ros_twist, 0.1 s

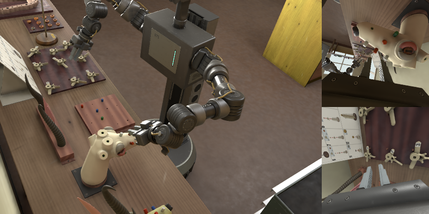R 479 -314 176, 50 -9 -86, -86 -1 -50, 20. L 596 320 254, 2 -82 -57, 100 2 0, 22. Base. Camera 1165 901 1162, -56 -46 -68, -72 68 13

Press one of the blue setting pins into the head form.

right_twist: {linear: {x: 0.000, y: 0.000, z: 0.000}, angular: {x: 0.00, y: 0.00, z: 0.00}}
right_gripper: {position: 0.020}
left_twist: {linear: {x: -0.052, y: -0.228, z: 0.018}, angular: {x: 0.42, y: -0.06, z: -0.09}}
left_gripper: {position: 0.022}
cmd_vel: {linear: {x: 0.000, y: 0.000}, angular: {z: 0.00}}
